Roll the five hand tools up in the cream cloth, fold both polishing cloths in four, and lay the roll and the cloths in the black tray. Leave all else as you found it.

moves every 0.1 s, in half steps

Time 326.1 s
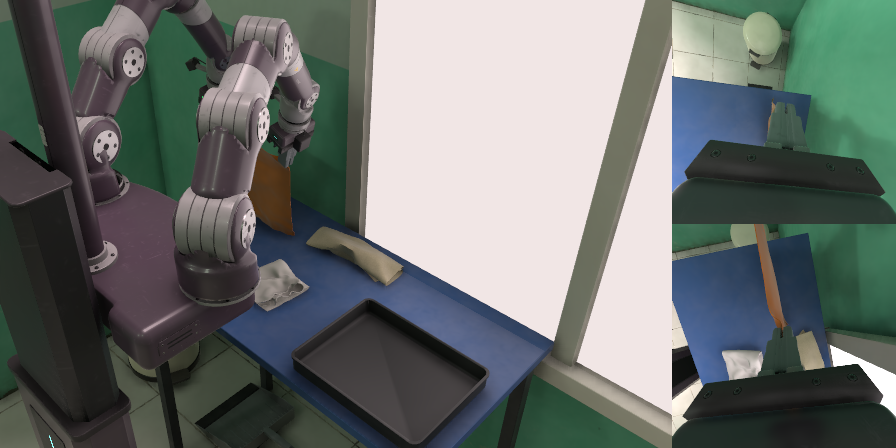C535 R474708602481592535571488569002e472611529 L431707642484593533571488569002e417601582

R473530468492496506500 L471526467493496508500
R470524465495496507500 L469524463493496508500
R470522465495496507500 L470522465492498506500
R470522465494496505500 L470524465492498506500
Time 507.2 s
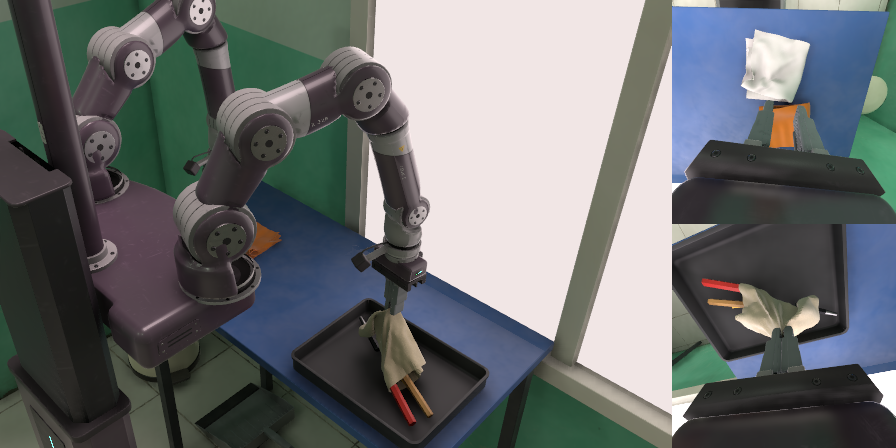C535 R532732505497600497434500575004e509611494 L437735585488599488440502580030e432611579

hold
hold
hold
hold
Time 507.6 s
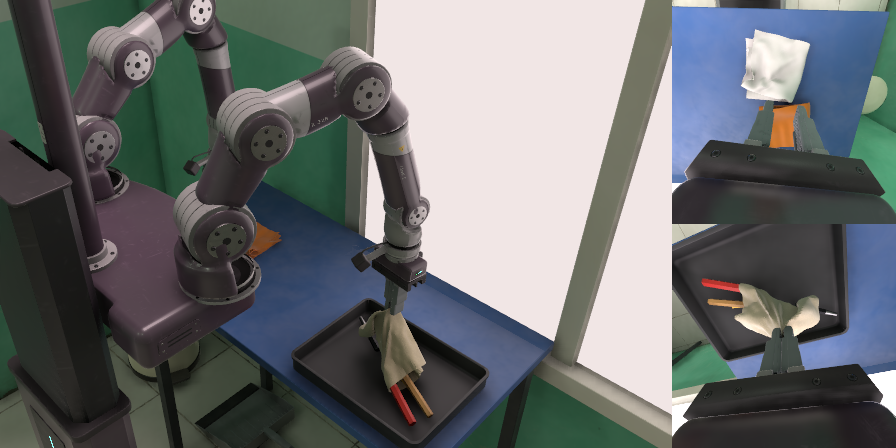C535 R532732505497600497434500575004e509611494 L437735585488599488440502580030e432611579

hold
hold
hold
hold
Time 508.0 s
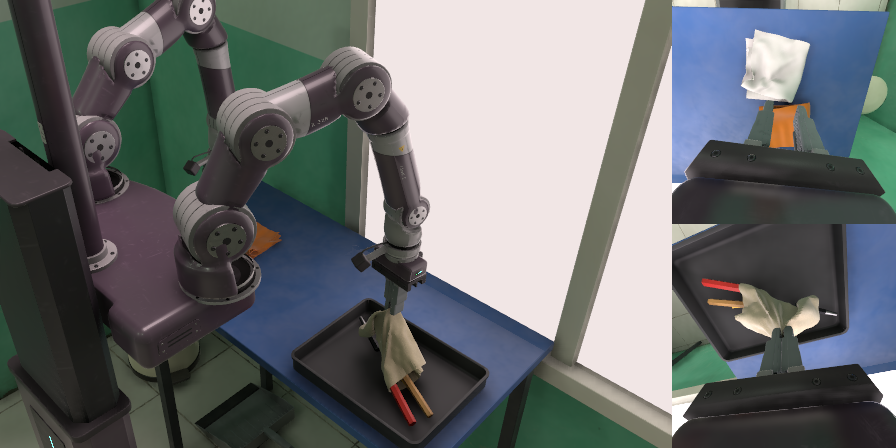C535 R532732505497600497434500575004e509611494 L437735585488599488440502580030e432611579

hold
hold
hold
hold
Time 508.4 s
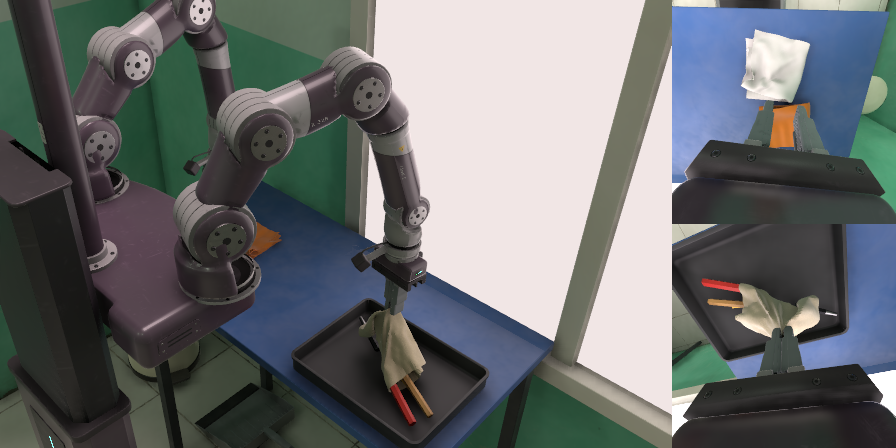C535 R532732505497600497434500575004e509611494 L437735585488599488440502580030e432611579

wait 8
R497494500
R498490501
R498484501502500499500
R498478501503500498500
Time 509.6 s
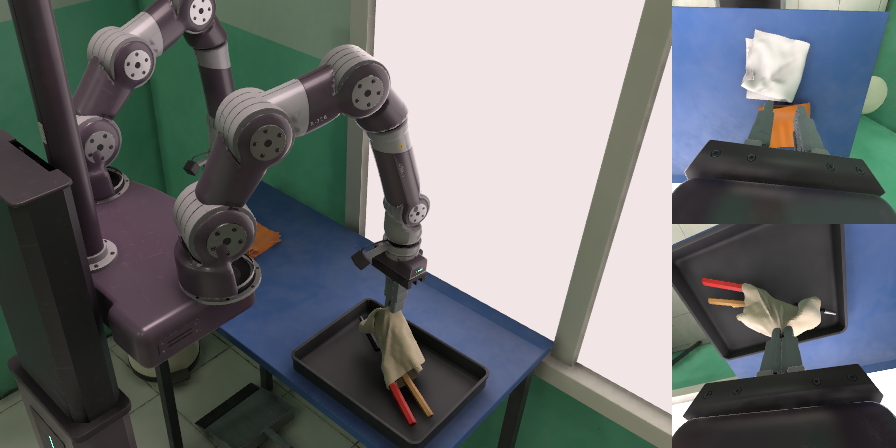C535 R532730505497600497434500575004e508610494 L437735585488599488440502580030e432611579

R498476504503500498500
R497476502503502498500
R500476503503502498500
R500476503503500498500
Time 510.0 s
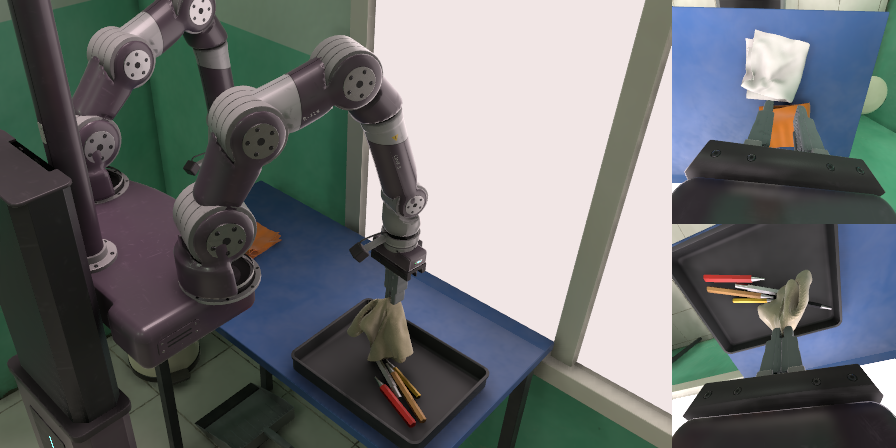C535 R532725506499600500435500576004e505606492 L437735585488599488440502580030e432611579

R498476504503500498500
R497476502503500498500
R497474502503500498500
R498474504503500498500
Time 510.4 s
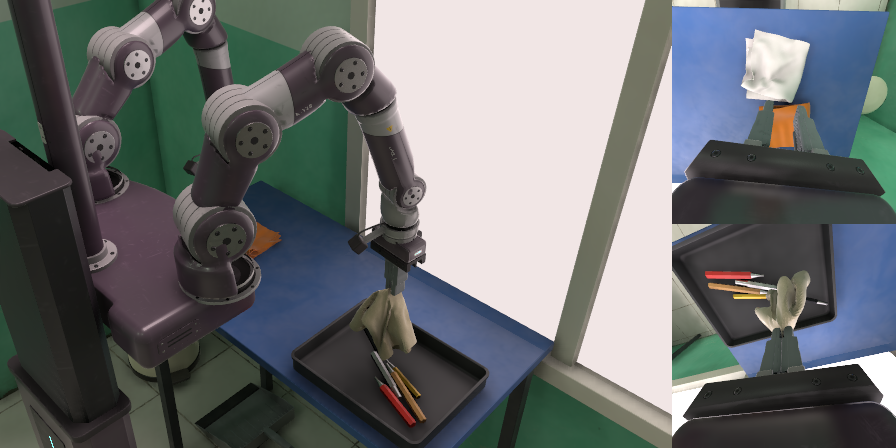C535 R532720507501600502435499576004e502602490 L437735585488599488440502580030e432611579

R500476503503500498500
R500476503503500498500
R500476503502500496500
R498476504502500496500
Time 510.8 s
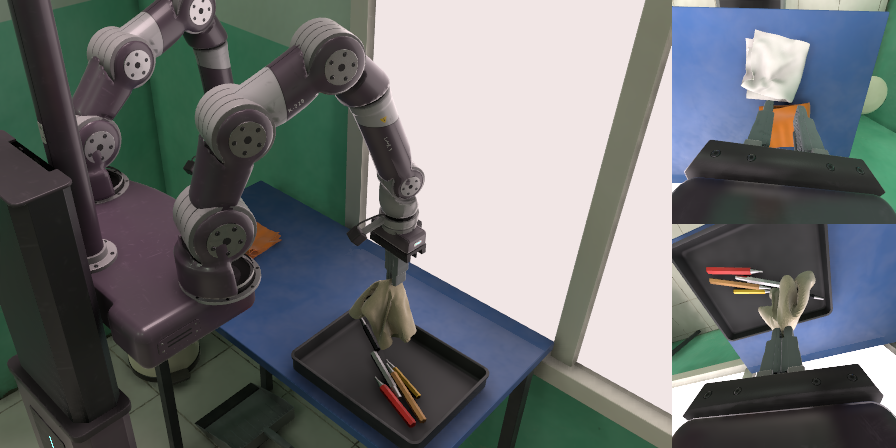C535 R532715508504600504434499576004e499598489 L437735585488599488440502580030e432611579

R497476502503500498500
R498478501
R498482501502500499500
R498488501
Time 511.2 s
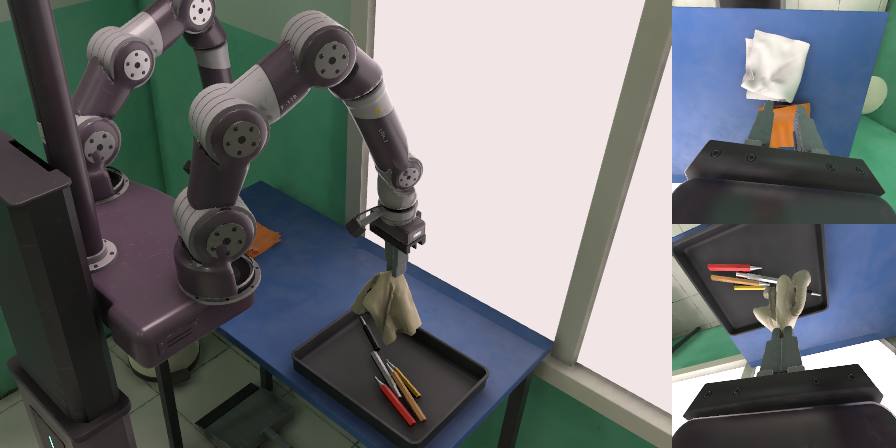C535 R532711508505600506434499575004e496596488 L437735585488599488440502580030e432611579

hold
hold
hold
hold
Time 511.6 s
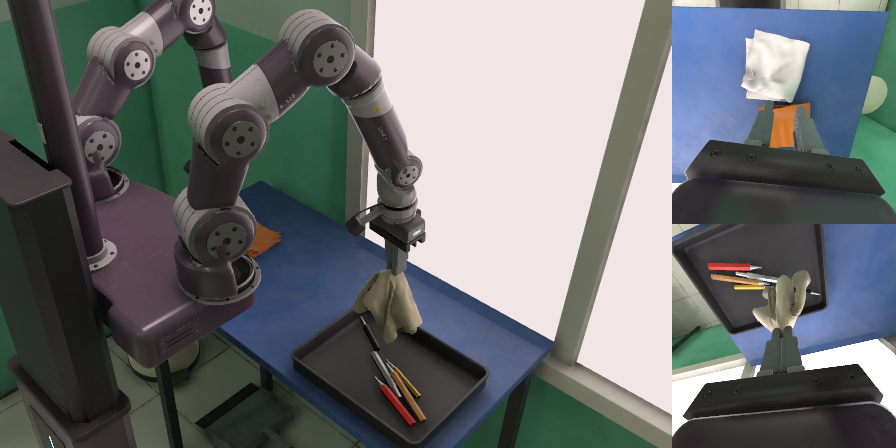C535 R532710509506600506434499575004e495595487 L437735585488599488440502580030e432611579

hold
hold
hold
hold
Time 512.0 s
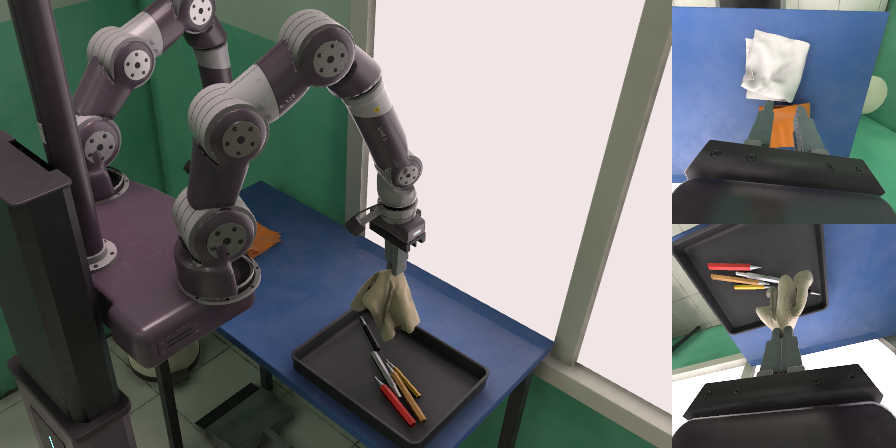C535 R532710509506600506434499575004e495595487 L437735585488599488440502580030e432611579

hold
hold
hold
hold
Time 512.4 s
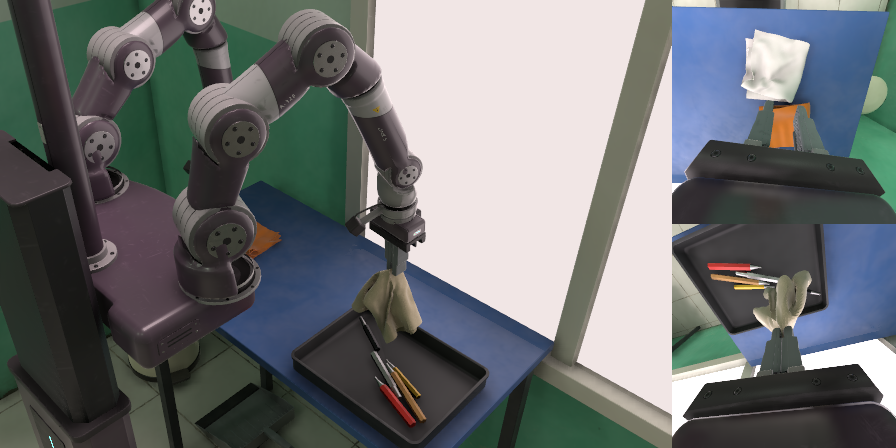C535 R532710509506600506434499575004e495595487 L437735585488599488440502580030e432611579

hold
hold
hold
hold
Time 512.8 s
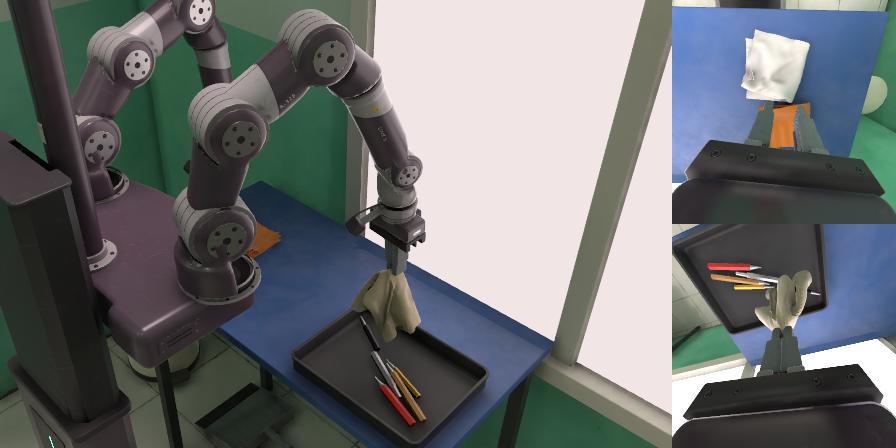C535 R532710509506600506434499575004e495595487 L437735585488599488440502580030e432611579

hold
hold
hold
hold
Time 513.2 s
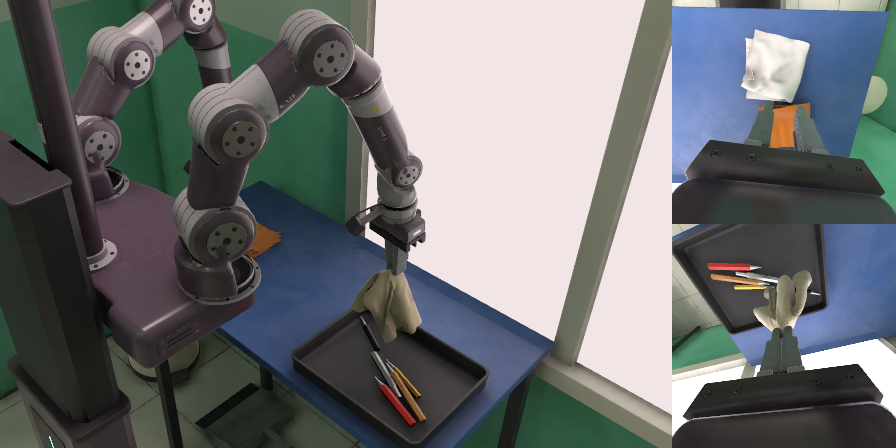C535 R532710509506600506434499575004e495595487 L437735585488599488440502580030e432611579

R496496508502500499500
R490494520503502498500
R484492538505502496500
R479490554505500496500
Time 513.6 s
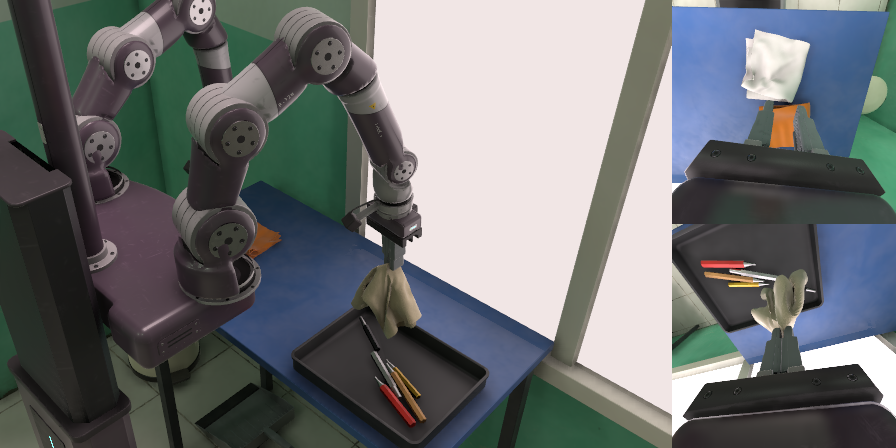C535 R531710513507599507435499576004e493595489 L437735585488599488440502580030e432611579

R476488564506498495500
R475488568506500495500
R473486567508500497500
R473486567508500497500
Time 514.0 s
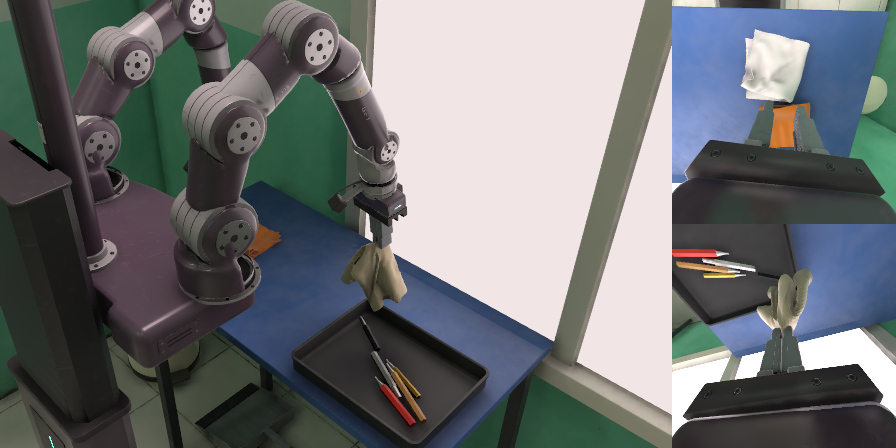C535 R526707528511599511435499576004e489594495 L437735585488599488440502580030e432611579

R473490567506500495500
R473492567506500495500
R475494568509500495500
R475498568509500495500
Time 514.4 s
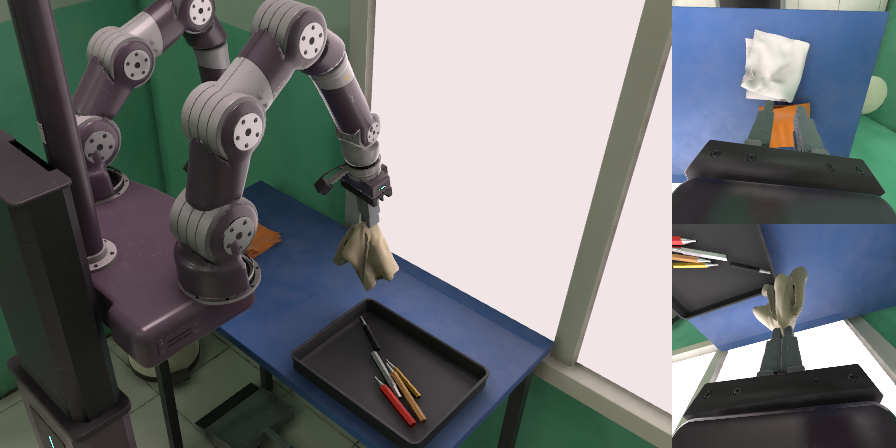C535 R521706542515598515435498576004e485595501 L437735585488599488440502580030e432611579

R475502568508498494500
R473506567508498494500
R473508567508500494500
R472508565508500494500
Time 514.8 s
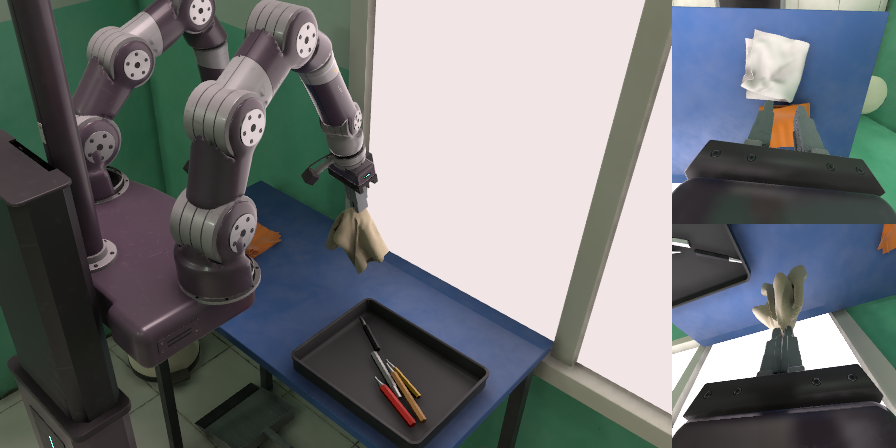C535 R515707557519596520435497576004e482598508 L437735585488599488440502580030e432611579

R473506567509500493500
R473506567509500493500
R474508564508498494500
R477508558506498495500
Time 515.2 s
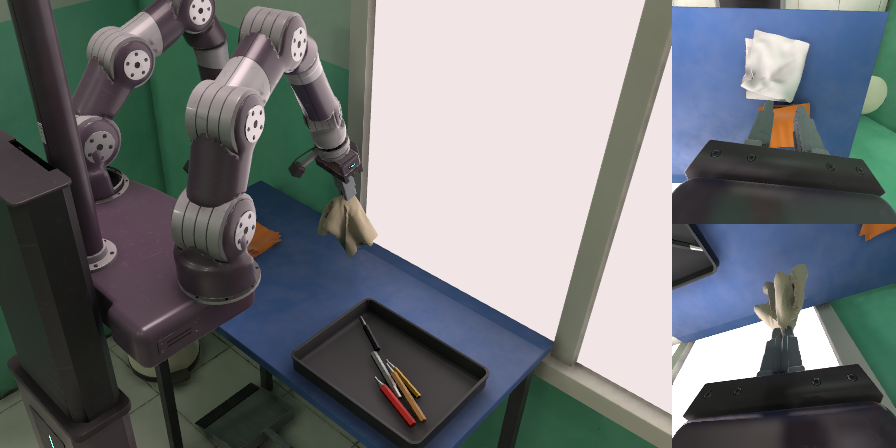C535 R510709572524594525434497575004e478603515 L437735585488599488440502580030e432611579

R483504544506500495500
R488502524
R495498509
R498498501
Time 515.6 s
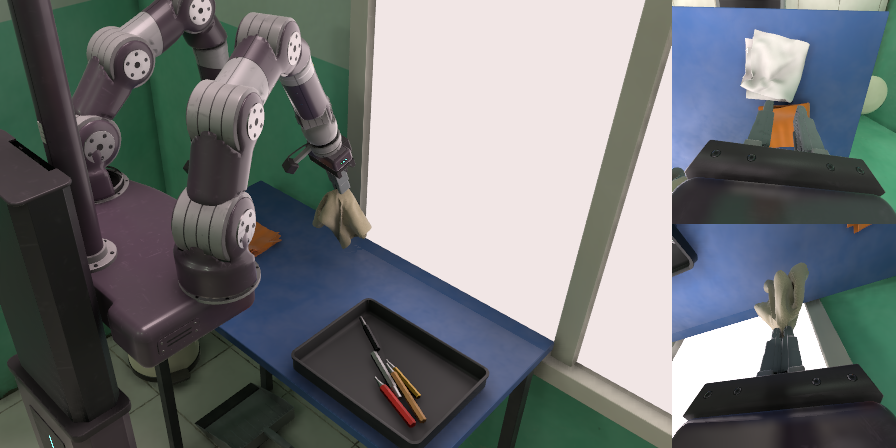C535 R507710579526593527434496575004e476606518 L437735586488599488440502580030e432611579

hold
hold
hold
hold
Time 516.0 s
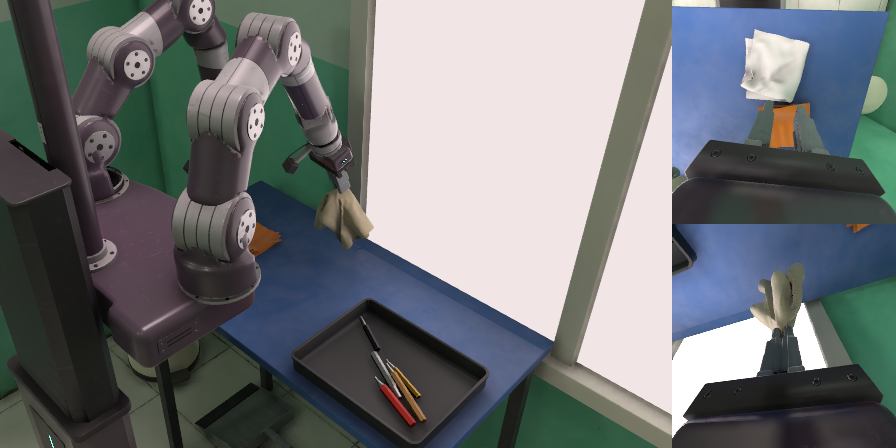C535 R507710579526593527434496575004e476606518 L437735585488599488440502580030e432611579

hold
hold
hold
hold
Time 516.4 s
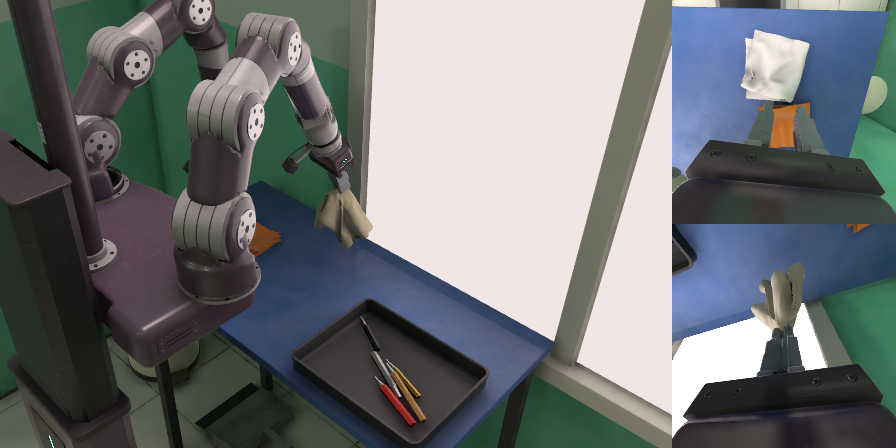C535 R507710579526593527434496575004e476606518 L437735585488599488440502580030e432611579

hold
hold
hold
hold
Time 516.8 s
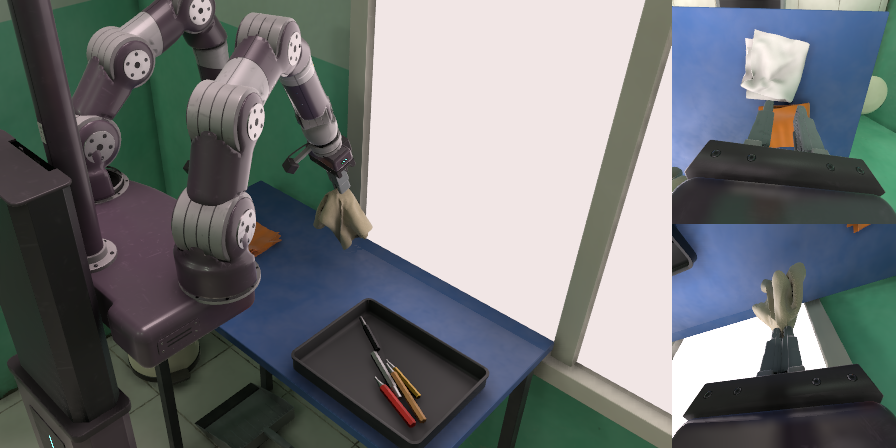C535 R507710579526593527434496575004e476606518 L437735585488599488440502580030e432611579

hold
R500504497
R503512500
R504524505500500503500
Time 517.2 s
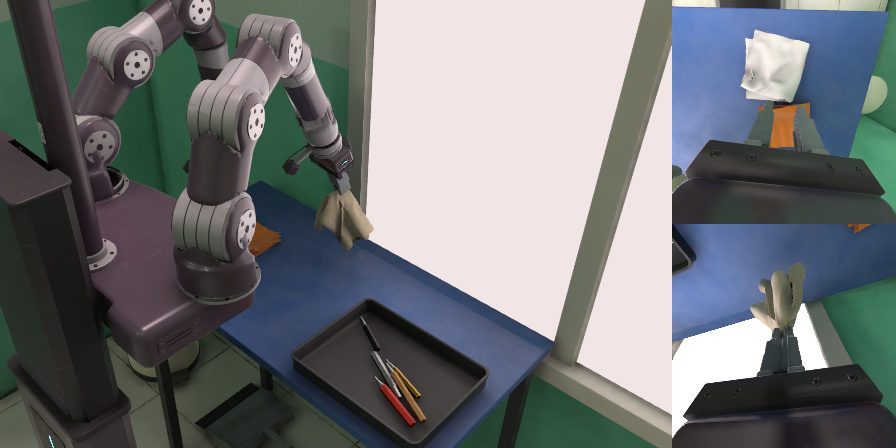C535 R508711579526593527434496575004e476607519 L437735585488599488440502580030e432611579

R506532508498500504500
R507538509497500502500
R509540508497500502500
R508540507498500504500
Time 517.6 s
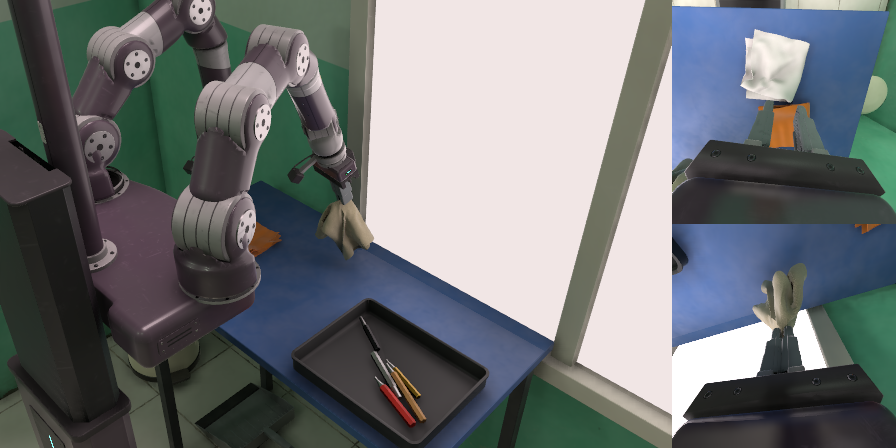C535 R509720581523594525434497575004e479614524 L437735586488599488440502580030e432611579

R505538506498500504500
R502538503495498504500
R498540497495498504500
R487538487497500505500
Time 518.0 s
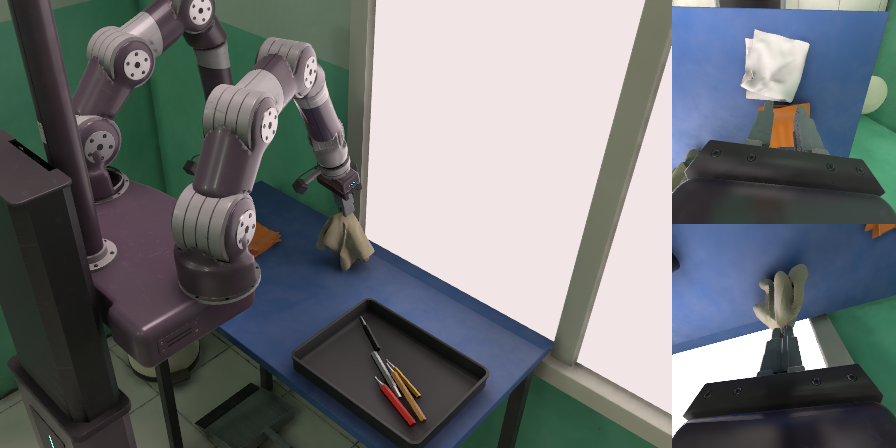C535 R510728582520595522434497575004e482621528 L437735585488599488440502580030e432611579

R480532478495500507500
R475526471493500508500
R474524470492500509500
R473524468491500507500
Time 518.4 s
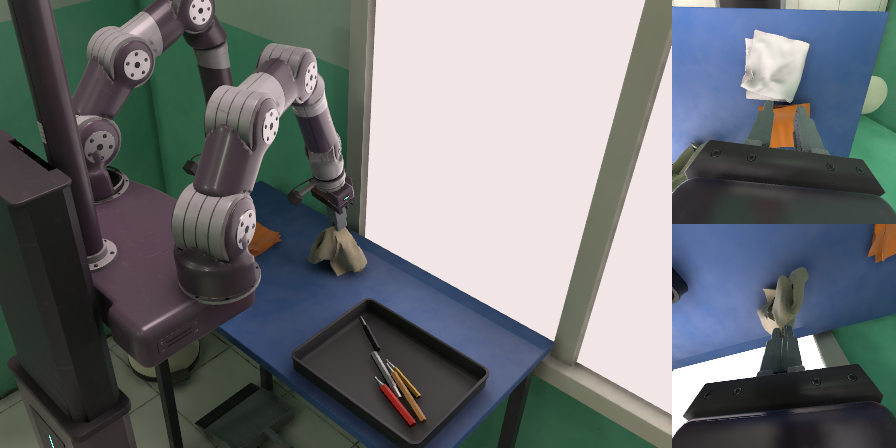C535 R505735577515597517434497575004e482623530 L437735585488599488440502580030e432611579

R471524469491500507500
R472524471492500509500
R474524470492500509500
R474526470492500506500
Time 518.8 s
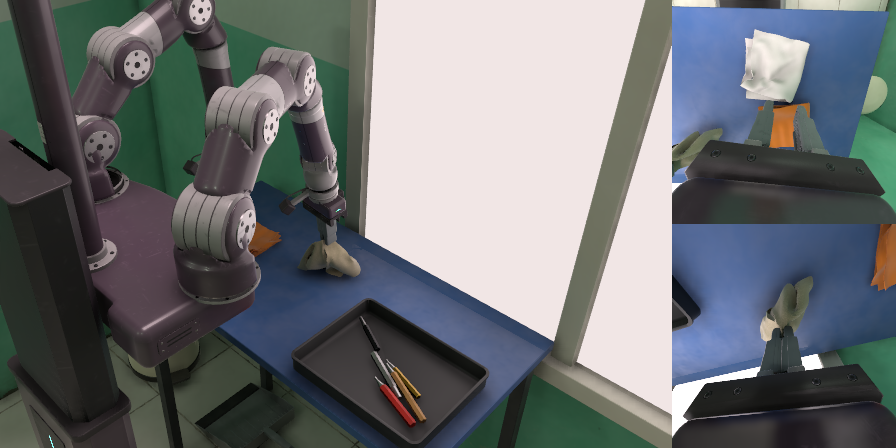C535 R499741571509599510434498575004e481625531 L437735585488599488440502580030e432611579

R475528471494500505500
R476528473497500505500
R477528474497500505500
R476530473494500505500
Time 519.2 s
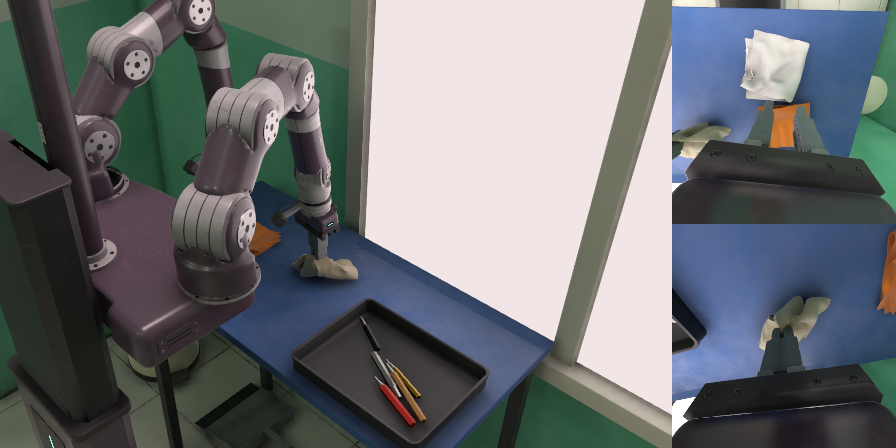C535 R494748566505600506434499575004e481629532 L437735585488599488440502580030e432611579

R476530473494502505500
R479530476497500505500
R480532478497500505500
R481532479
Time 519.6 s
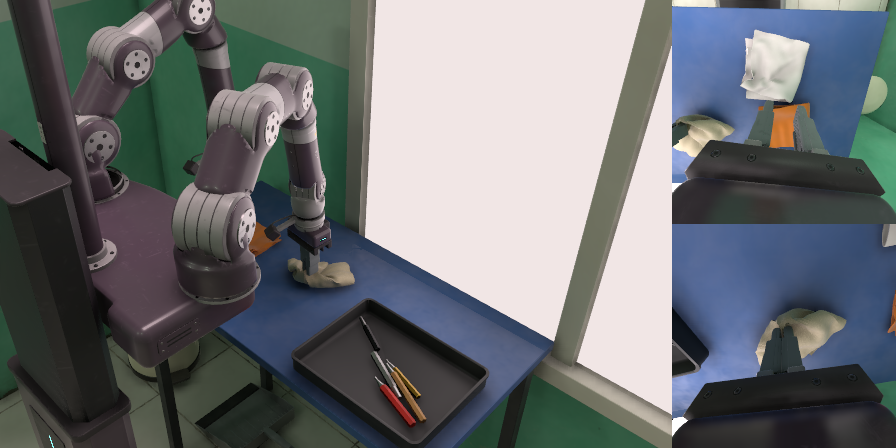C535 R490754561502600503434499575004e480634534 L437735585488599488440502580030e432611579

R485530481497500502500
R489522486
R491514489500500503500
R495506494
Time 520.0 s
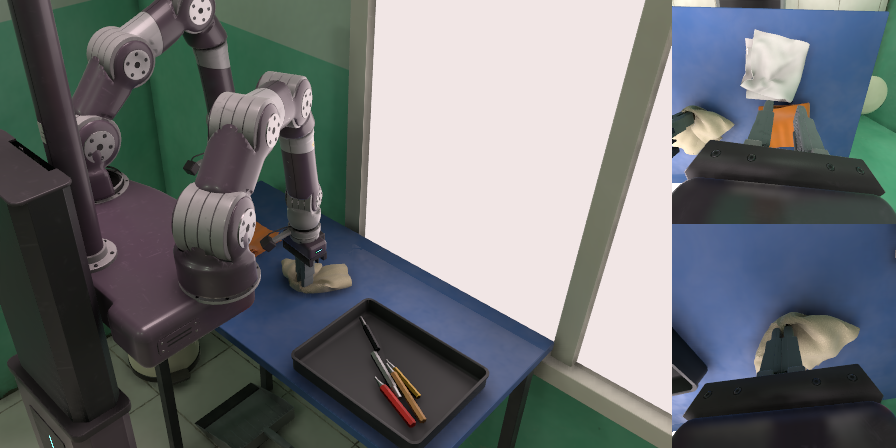C535 R487760558500600501434500575004e480638535 L437735586488599488440502580030e432611579

R498500497500500500500
hold
hold
hold
hold
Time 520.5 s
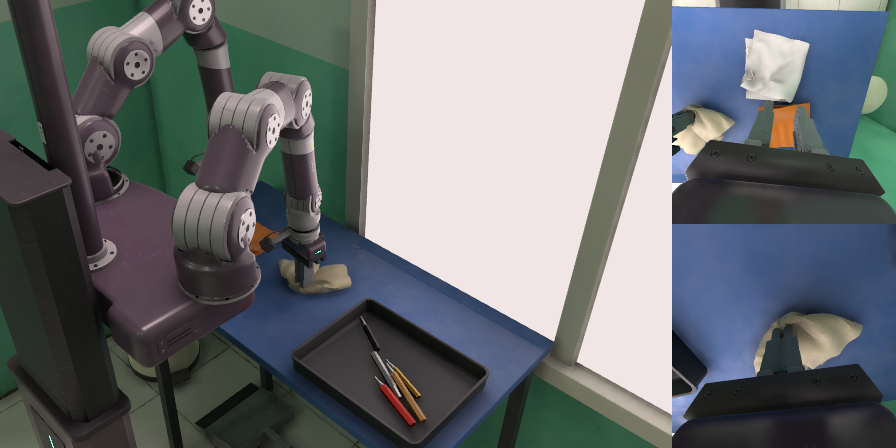C535 R487761558500600501434500575004e480638535 L437735585488599488440502580030e432611579

R502500499500500500522
hold
R499498498
hold
hold
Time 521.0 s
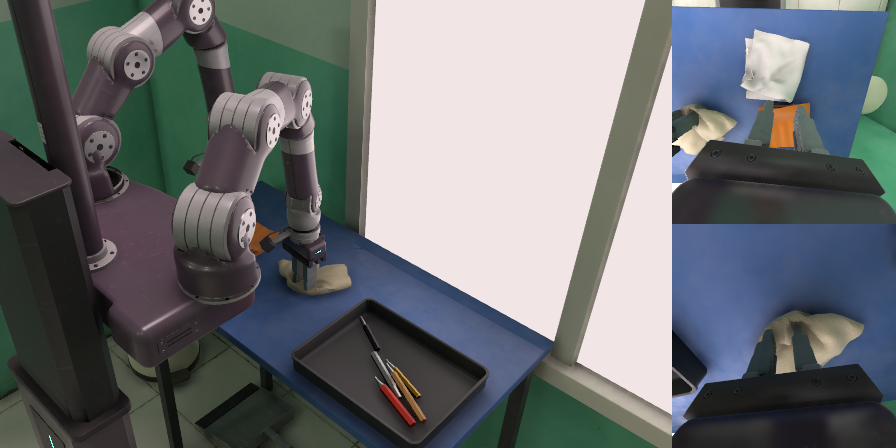C535 R487761558500600500434500575026e480638535 L437735585488599488440502580030e432611579

hold
R499490496
R498480494498500501500
R495466491497500502500
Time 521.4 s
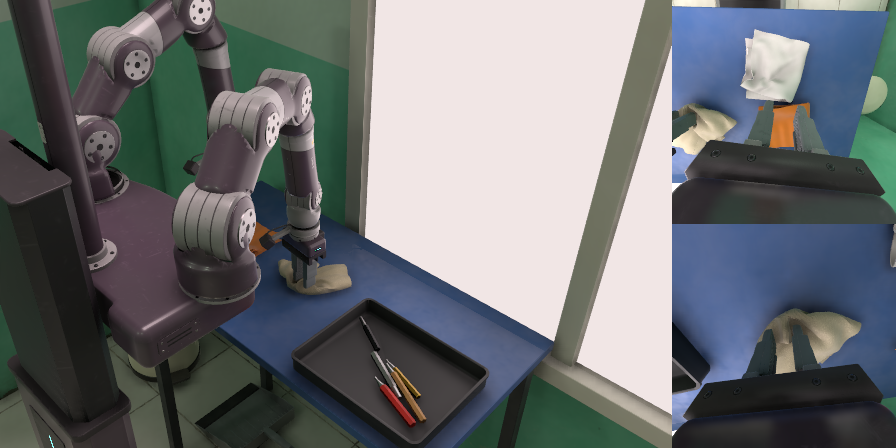C535 R487758557499600500434500575026e479636535 L437735586488599488440502580030e432611579

R496454488495500504500
R501444489
R507442489498500501503
R511444491500500500500
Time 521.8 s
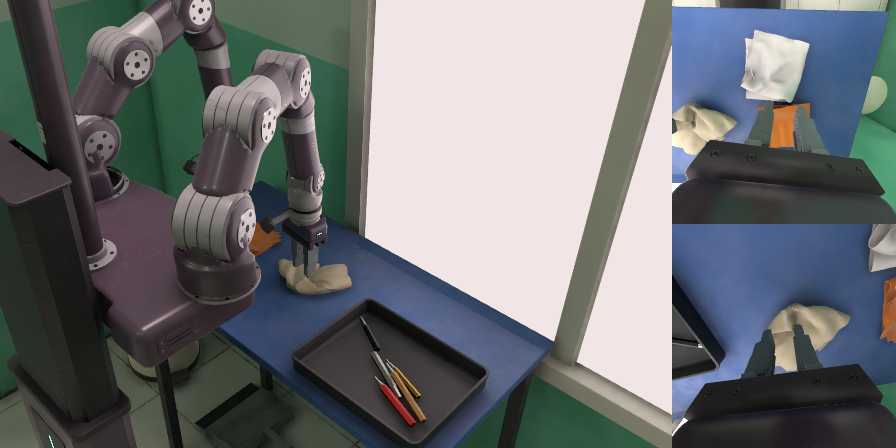C535 R487748555498600498434500575029e479626531 L437735585488599488440502580030e432611579

R515444493502500499500
R515444493500500497500
R513448495500500497500
R510462497
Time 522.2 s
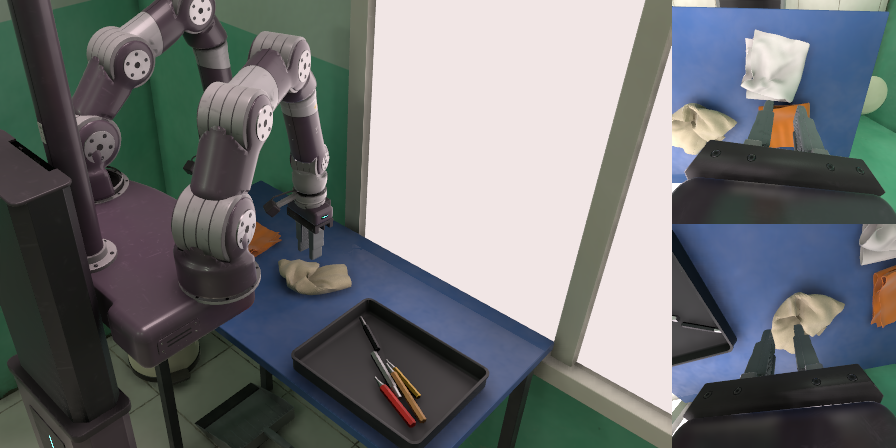C535 R490735554500600500434500575029e479616526 L437735585488599488440502580030e432611579

R506476495
R503488498
hold
hold
hold
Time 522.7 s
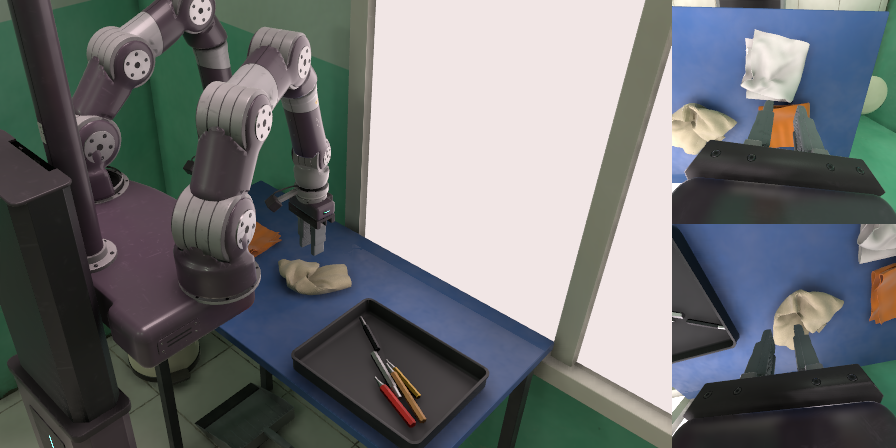C535 R491733554500600499434500575029e479614524 L437735585488599488440502580030e432611579

R502498493500496500500 L503500498500506500500
R507496489500492500500 L510500497499512498500
R513496485501486502500 L519500498499520496500
R520496480500478503500 L526500497499530496500
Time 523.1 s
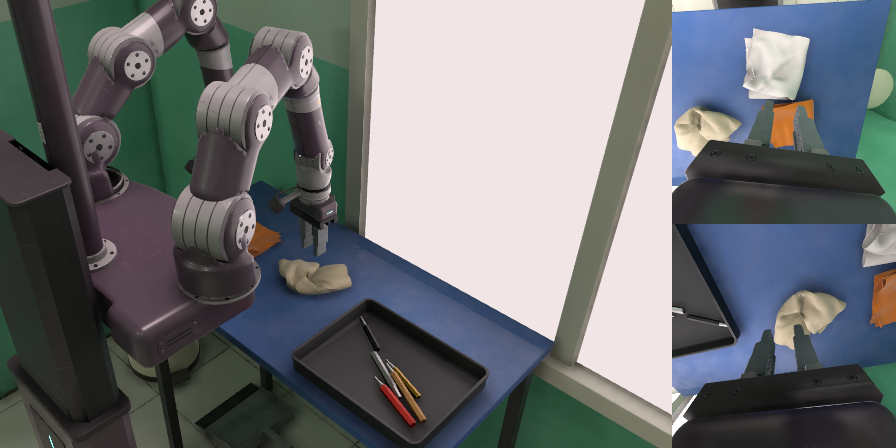C535 R493733552499600500430500571029e481614523 L439735586488599488447504585030e433611579

R523494477498474501500 L530500499499534496500
R524494476498474501500 L532500498499536496497
R523496474500474503500 L532500498499536493500
R523496474500474503500 L533502500499536493500
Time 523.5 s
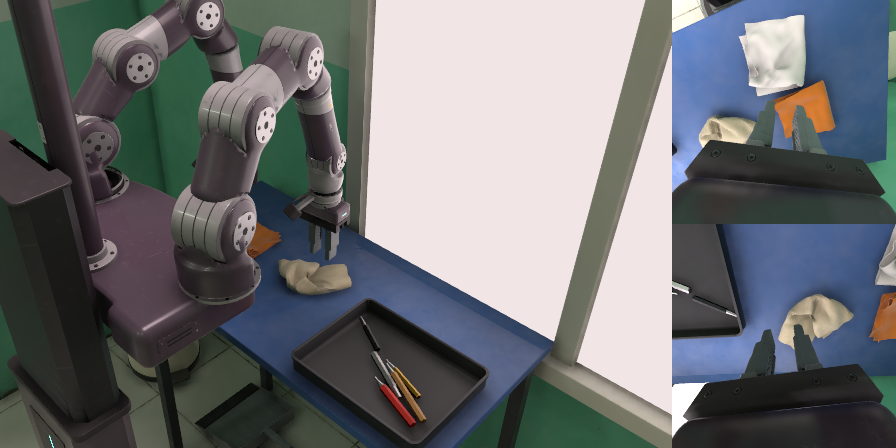C535 R498732548497600499417499556029e485613520 L446736586489599491472506596027e436612577

R523494474498474501500 L533502500501536494500
R524494476498474501500 L532500498501538494500
R523494477498472501500 L532500498498536494500
R523496477498472501500 L533500500498536494500
